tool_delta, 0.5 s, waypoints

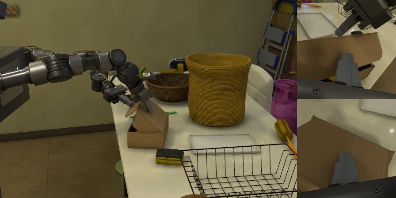R -3 648 1679, 44 87 24, 49 0 -87, 0. L -96 640 1730, 73 31 -62, -65 0 -76, 0. Base. Camera 800, -1 34 94, 100 2 0

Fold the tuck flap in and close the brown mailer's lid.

R498499501 L479486528500519500500 B500500501
